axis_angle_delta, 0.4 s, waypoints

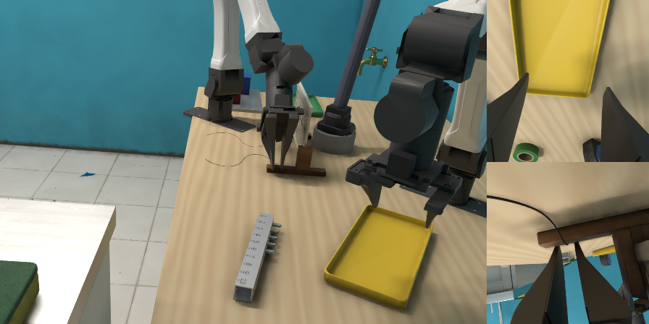R 230 -15 821, 59 48 -65, -61 79 3, 15. L 398 293 909, 1 -2 -100, -3 100 -2, 75. Camera 1064 450 1249, -76 -50 -41, -58 81 9

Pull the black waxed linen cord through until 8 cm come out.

right rotation: -0.56 -0.46 0.69 0.2; gripper: 0.0
